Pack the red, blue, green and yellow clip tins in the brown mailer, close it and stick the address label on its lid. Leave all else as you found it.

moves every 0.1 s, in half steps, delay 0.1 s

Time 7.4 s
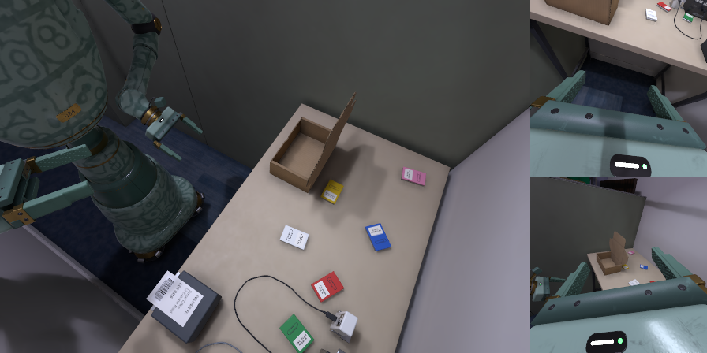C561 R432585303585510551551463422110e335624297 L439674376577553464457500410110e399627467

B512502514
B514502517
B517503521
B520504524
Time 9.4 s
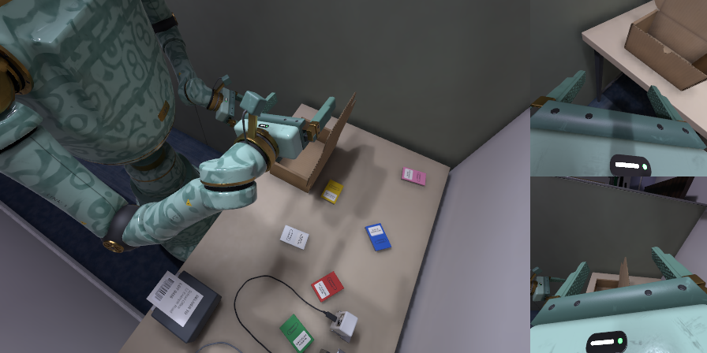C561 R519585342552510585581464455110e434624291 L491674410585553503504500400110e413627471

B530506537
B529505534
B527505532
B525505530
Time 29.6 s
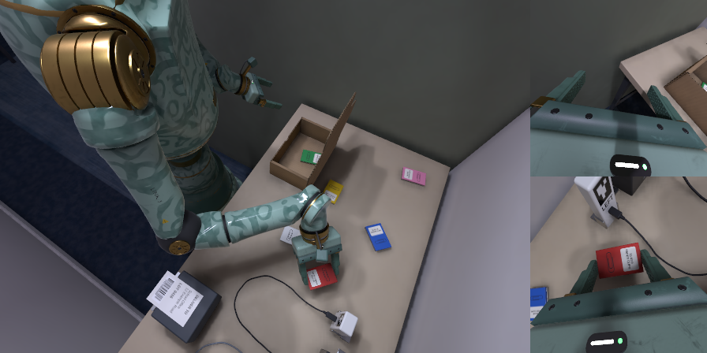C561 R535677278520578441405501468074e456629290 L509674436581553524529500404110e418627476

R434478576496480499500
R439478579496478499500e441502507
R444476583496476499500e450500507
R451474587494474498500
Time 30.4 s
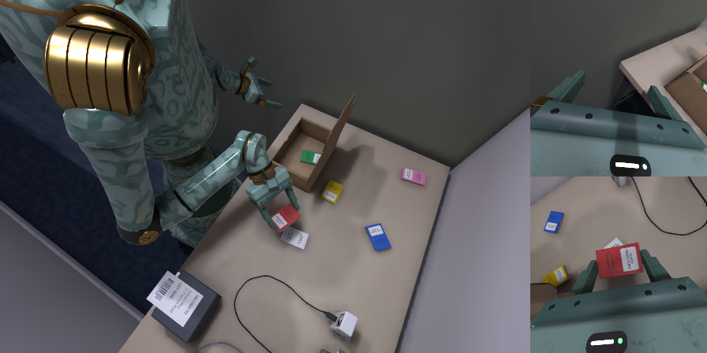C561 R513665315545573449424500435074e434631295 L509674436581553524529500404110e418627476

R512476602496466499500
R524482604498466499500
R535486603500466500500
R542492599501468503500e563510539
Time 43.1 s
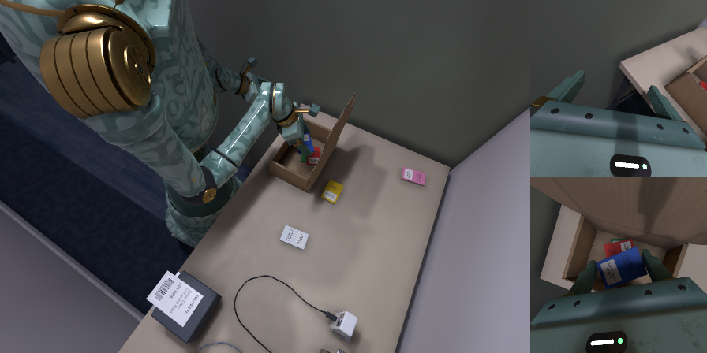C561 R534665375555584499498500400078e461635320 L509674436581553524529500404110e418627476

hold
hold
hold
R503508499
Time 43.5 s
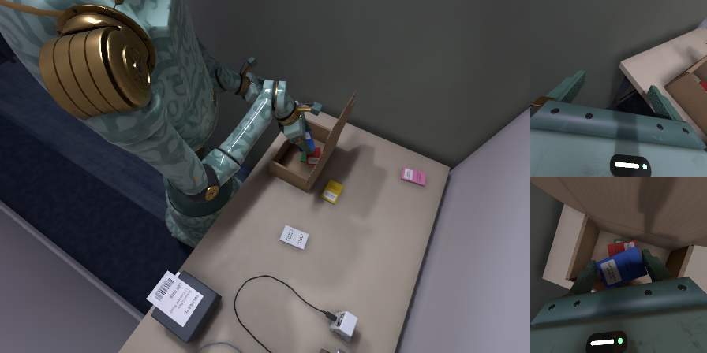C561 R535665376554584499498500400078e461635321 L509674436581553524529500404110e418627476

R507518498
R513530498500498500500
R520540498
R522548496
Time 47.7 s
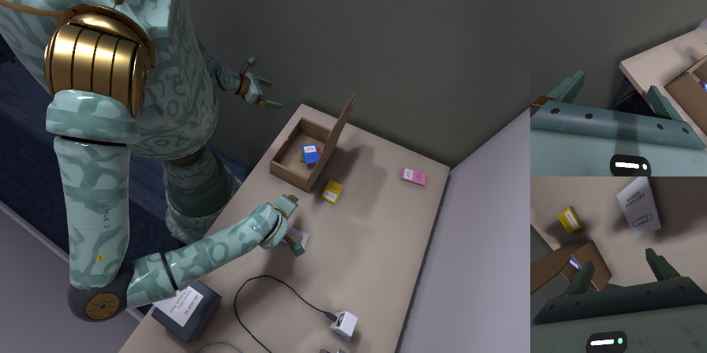C561 R514674317522585548441551437091e438607261 L509674436581553524529500404110e418627476

R533524489519534546500
R544518506516538543500
R556514522515542540500
R566508536516544536500
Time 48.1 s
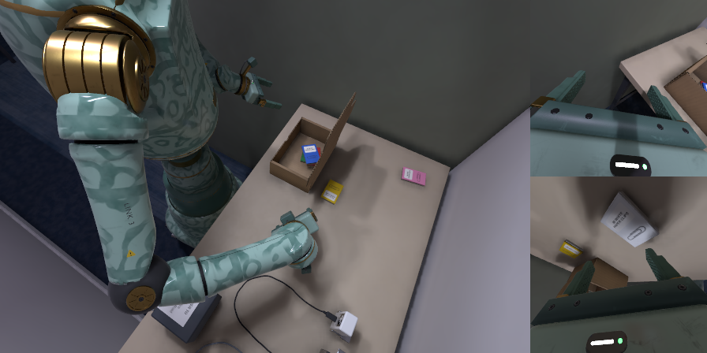C561 R522679316508582556413533464091e450611263 L509674436581553524529500404110e418627476

R573502548515544532500
R578498558512546529500
R583494564511546524500
R578490564511542518500
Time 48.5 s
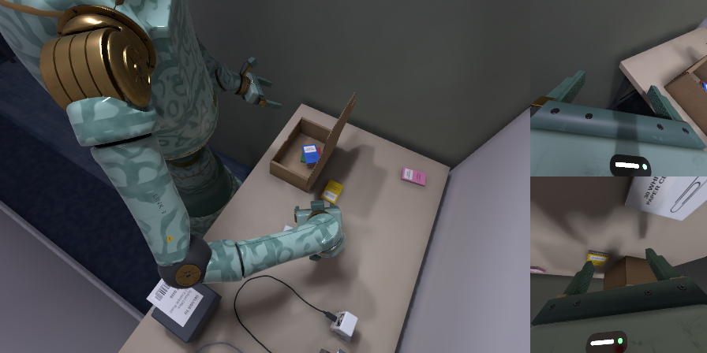C561 R541679329510578562401509504091e469618276 L509674436581553524529500404110e418627476

R568490557511538512500
R551492543508530509500
R532494531505520506500
R519496519504512501500
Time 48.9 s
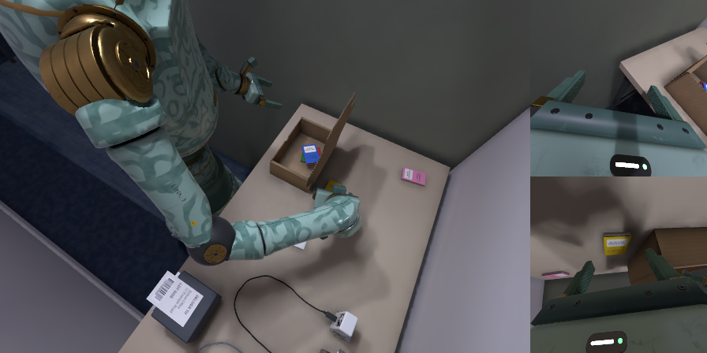C561 R552678339517575564403500525091e475620283 L509674436581553524529500404110e418627476

R508498507
hold
hold
hold
R501506504500500500486
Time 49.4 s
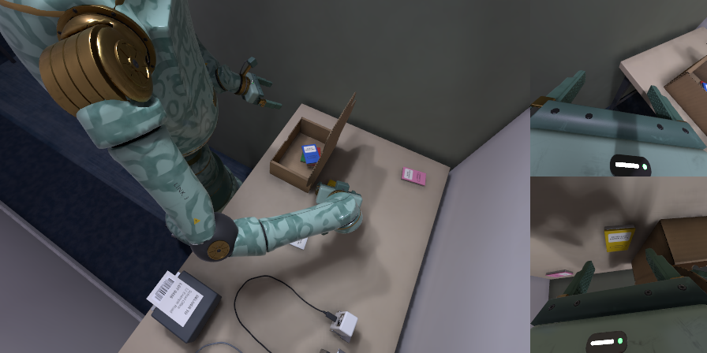C561 R554678340519574564404500528091e476620285 L509674436581553524529500404110e418627476

R501514509
R502524515
R502532520498500499500
R502534521
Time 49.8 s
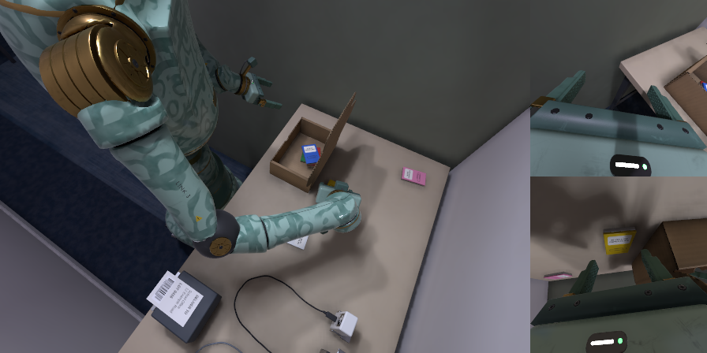C561 R554682343519574564404500528077e477622289 L509674436581553524529500404110e418627476

R502530520
R502520513
R502512507
hold
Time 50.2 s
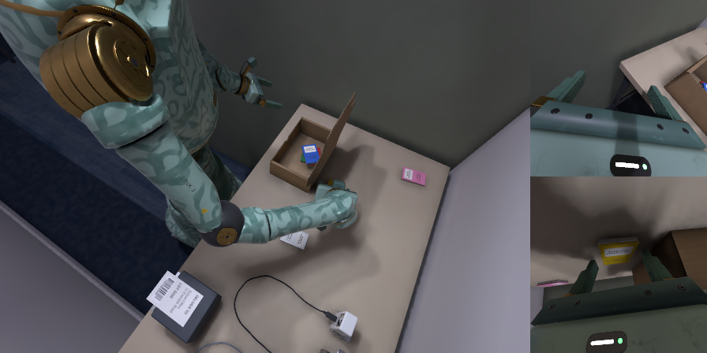C561 R555687346519574564404500528077e478623293 L509674436581553524529500404110e418627476

hold
hold
R500500500
R500500500500500500460
R500498500500500500460
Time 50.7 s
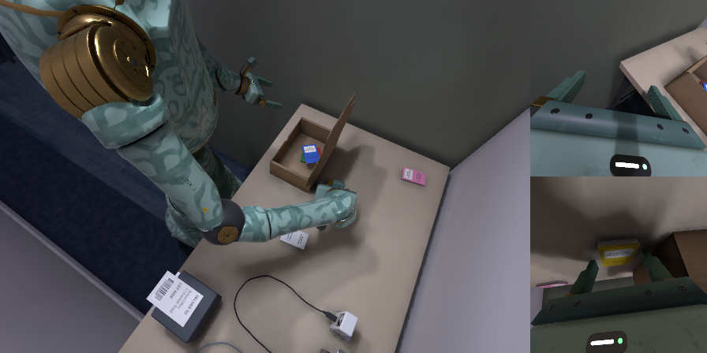C561 R555688346519575564404500528077e479623294 L509674436581553524529500404110e418627476

R500498500500500500460
R500500500500500500490
R500500500500500500490
R498500499500500500490
R498498499
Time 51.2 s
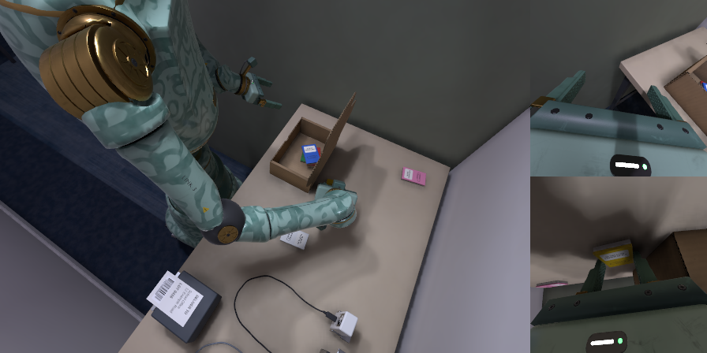C561 R555688347519574564404501528049e478623294 L509674436581553524529500404110e418627476

R499494497
R498486493
R492476485
R485468474
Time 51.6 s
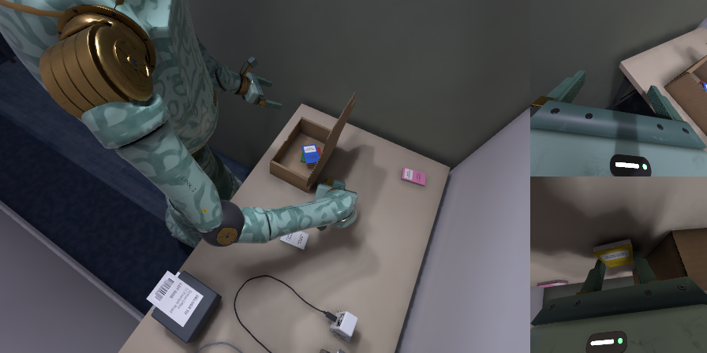C561 R555686346519575564404500528049e478623292 L509674436581553524529500404110e418627476

R474464456499504502500
R461468444497506501500e452488445
R448476433497506501500
R437482428497508503500
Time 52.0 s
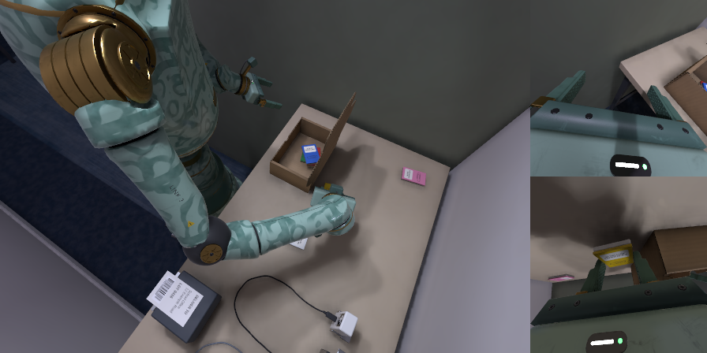C561 R549679337521576562405500531049e471621282 L509674436581553524529500404110e418627476

R428482429494510505500
R424480436492512504500
R419476449492514504500
R418470468492516504500e429450446
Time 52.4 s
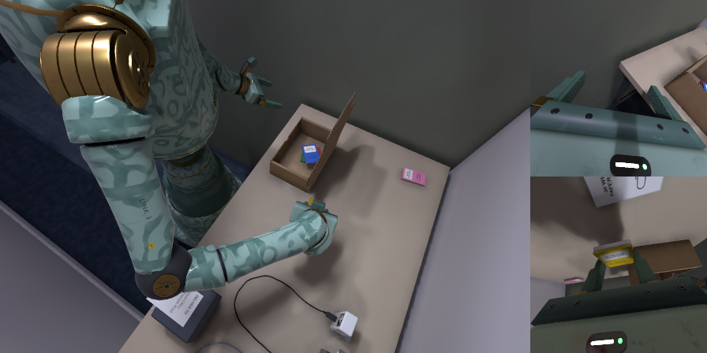C561 R534675322524579557408500539049e456613267 L509674436581553524529500404110e418627476

R423464497492520506500e436458463
R431462525492522506500e449476482
R450464551492526504500e462508507
R469470572495530503500e473544538
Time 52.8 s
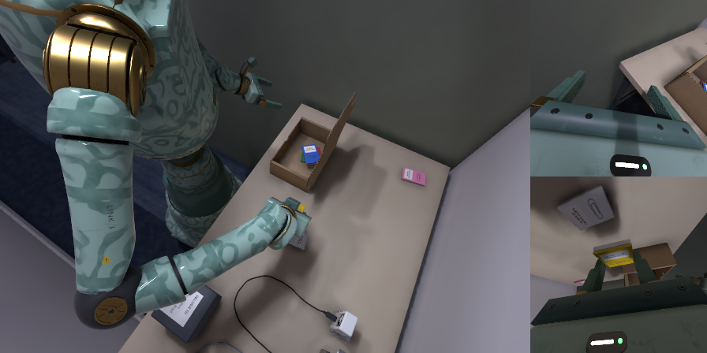C561 R516667321529584546416500554049e440606259 L509674436581553524529500404110e418627476

R489476587497532501500e485572567
R508482595500534500500e494586592
R522488597503534497500e501588611
R531494596504534495500
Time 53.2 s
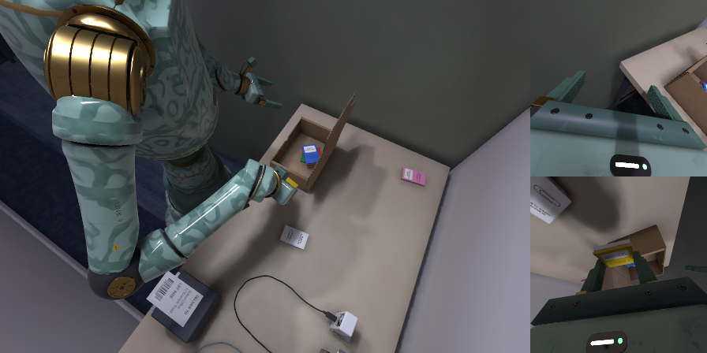C561 R515663338538585538429500570049e438618272 L509674436581553524529500404110e418627476

R538500592504534493500
R541504588507534492500
R545508583506534489500
R547510578506532489500
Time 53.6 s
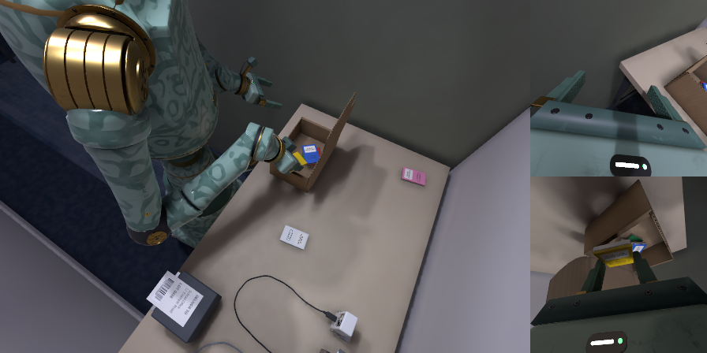C561 R523662358551581529450500586049e439633299 L509674436581553524529500404110e418627476

R544510566506528489500
R538510554503524490500
R526510538502518492500
R516506524502512494500
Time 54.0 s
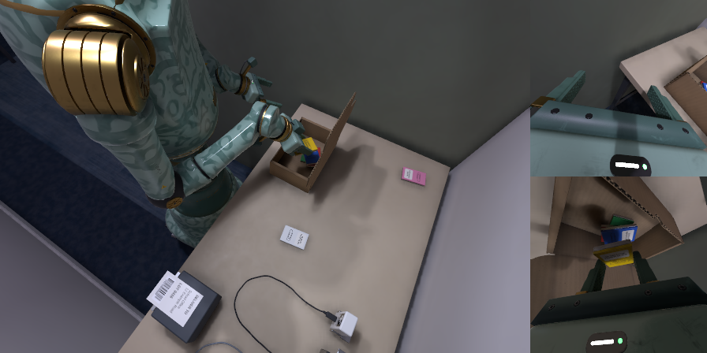C561 R533664374563576518472501596049e442636322 L509674436581553524529500404110e418627476

R507504511
R501502503
hold
hold
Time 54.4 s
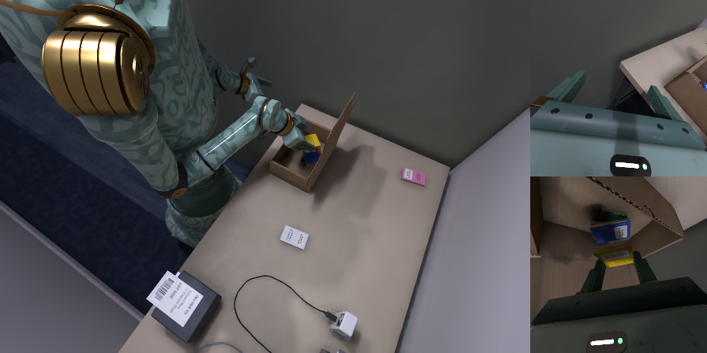C561 R535665376565574516475501597049e443636324 L509674436581553524529500404110e418627476

R502508501
R506516500
R513524500
R515532500502500501500
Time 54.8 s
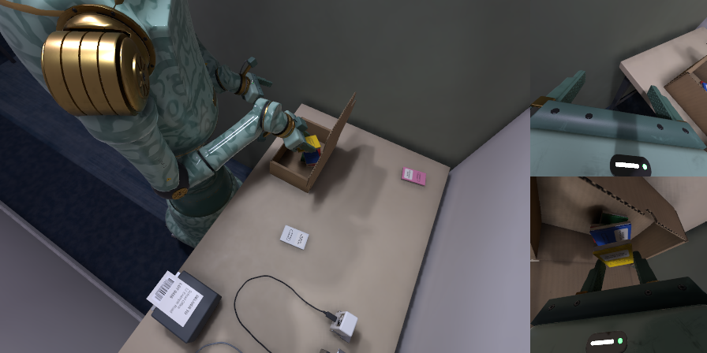C561 R536668376565574516475501597049e443636324 L509674436581553524529500404110e418627476

R516538503
R514536502
R512528502
R508520502
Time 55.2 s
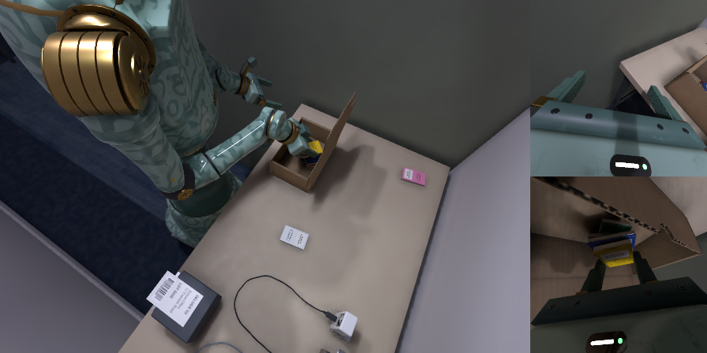C561 R540675377565574517475500597049e447636323 L509674436581553524529500404110e418627476

R504514501
R502506501
R502502501
hold
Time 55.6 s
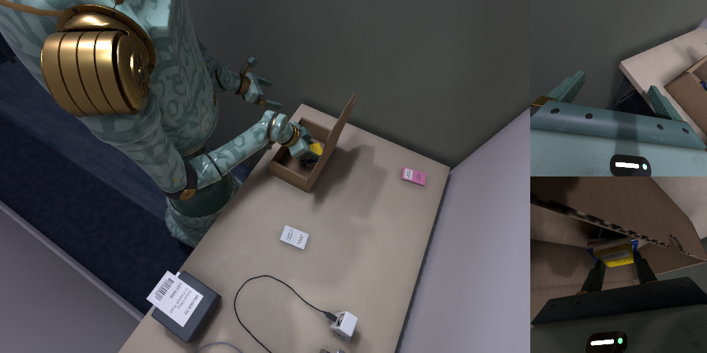C561 R541678377565574517475500597049e448636323 L509674436581553524529500404110e418627476

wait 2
R500500500500500500517 L500500500500500500460
L500500500500500500460
L500498500500500500460
L500498500500500500466
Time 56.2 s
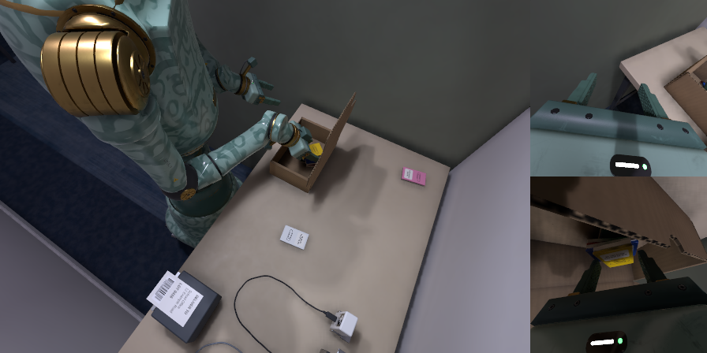C561 R541678377565574517475500597066e448636323 L509674436581553524529500404065e418627476

hold
hold
L501498498498500499500
R498498499 L504494495493502502500
R496494499 L510486488484506503500
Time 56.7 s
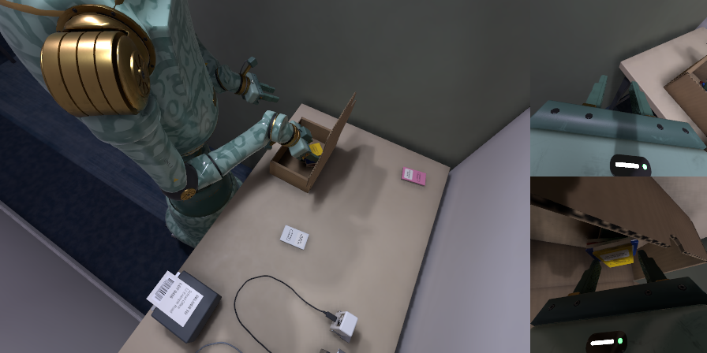C561 R541678377565574517475500597066e448636323 L509674436581553524528499404040e418627476

R492484498 L517474478472508508500
R487470496 L525464468460508513500
R478456491e478500491 L532454458450508518500
R467446483499498497500 L540444454447506523500
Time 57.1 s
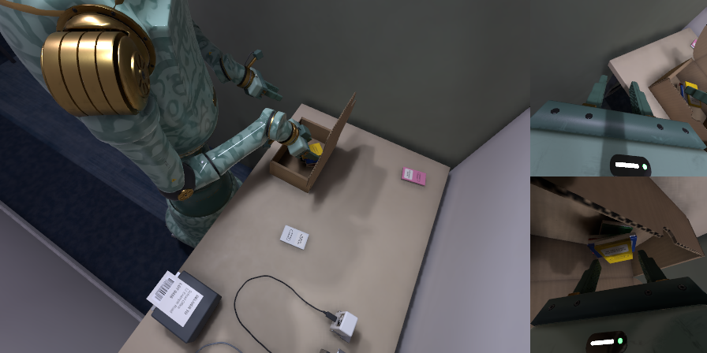C561 R538673376565574517475500597066e445636322 L514668430578563505525478406040e423625481

R455444469497494495500 L545438451449498530500
R447450454498490493500 L548438448451490535500
R441464440499486491500 L550438447456484539500
R441478427497482489500 L554438448461478542500
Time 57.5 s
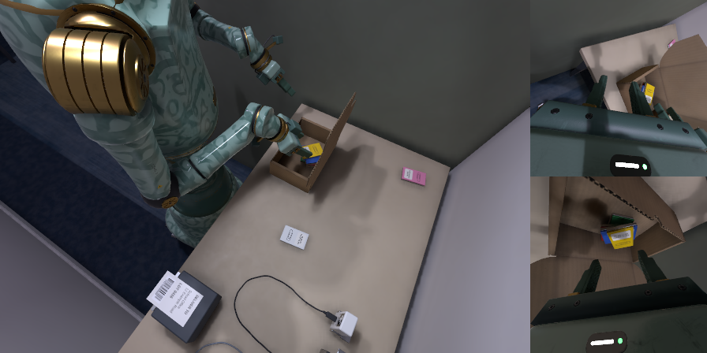C561 R530663370566572519471501596066e437636316 L523657421565574484534453419040e434627479

R446492420499480491500e461458364 L558438449467470544500
R454504414499478496500 L562442450474464544500
R465514411503474499500 L566446451480462544500
R477516413501472503500 L569450455486460544500
